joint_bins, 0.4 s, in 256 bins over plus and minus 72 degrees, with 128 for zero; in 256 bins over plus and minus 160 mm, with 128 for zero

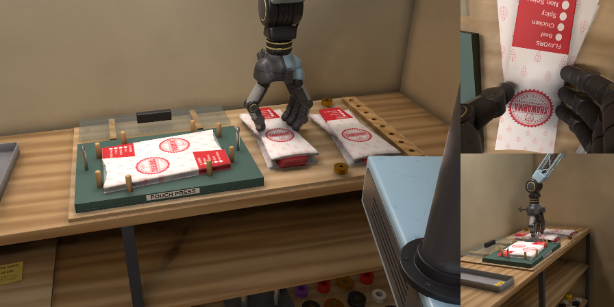R joints -40 45 -15 98 17 39 83, 668 335 62, 0 -1 -100, 38 -92 0, 58, tips 0 -43 176, 30 38 178, 0 38 178, -30 39 178. Torso joints 569. Camera -432 396 582, 87 4 -49, 4 -100 -1

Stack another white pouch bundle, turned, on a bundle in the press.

127 124 127 128 127 132 129 72 128 128 128 128 128 128 128 128 128 128 128 128 128
